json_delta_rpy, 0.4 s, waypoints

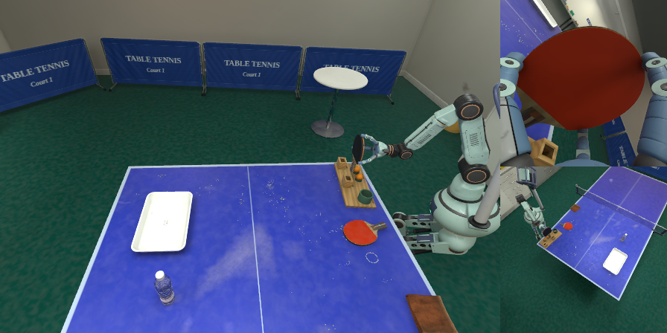R 543 148 263, 91 40 -1, 36 -80 47, 142, tips 0 -86 144, 74 42 144, -74 41 145. Base. Camera 540 1552 1178, 33 -69 -65, -89 -45 3

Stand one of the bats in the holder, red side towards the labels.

{"arm": {"position": {"x": 1.7, "y": -2.2, "z": -2.9}, "rotation": {"roll": -0.7, "pitch": -2.4, "yaw": 0.0}, "grip": 0.98, "thumb": {"thumb_x": 0.0, "thumb_y": 29.1, "thumb_z": 7.0}, "index": {"index_x": -17.4, "index_y": -14.2, "index_z": 5.9}, "middle": {"middle_x": 24.0, "middle_y": -23.1, "middle_z": 7.0}}, "base": {"forward": 0.0, "left": -0.1, "turn_left": 0.0}}
